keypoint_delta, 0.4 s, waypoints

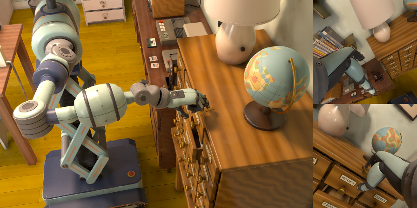R 113 784 740, 47 88 7, 87 -47 13, 42, tips 15 7 125, 15 85 125, 6 44 75, -10 40 67. L -99 558 1185, 0 100 0, -98 0 -20, 96, tips 15 12 123, 21 -106 124, 4 -106 125, -13 -107 122. Camera 1994, -2 71 70, 100 3 0

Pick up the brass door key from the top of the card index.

R485510490549478517510483513t500513500i500489500m500499499r500501500 L500500500
